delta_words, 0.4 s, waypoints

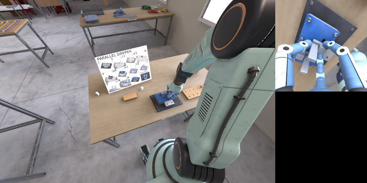R 253 590 388, -2 100 0, 29 1 -96, 28, tips 0 -34 147, 16 4 150, -15 5 150. Base. Camera 658, 0 81 58, 100 0 0

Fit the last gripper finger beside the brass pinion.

R up 13 open 4t500497500i503502500m497502500
